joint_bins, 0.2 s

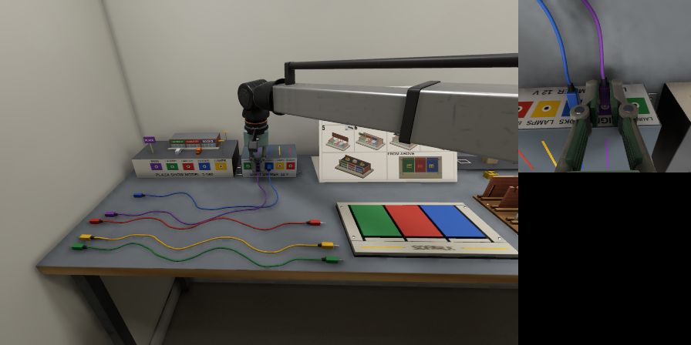R joints 48 86 250 268 -3 -83 43, 708 -737 56, 0 -7 -100, 100 0 0, 11. Torso joints 666. Base. Camera 660 -56 421, 6 -87 -49, -100 -5 -3

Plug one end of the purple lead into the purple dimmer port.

129 128 131 131 127 128 126 0 128 128 128 128
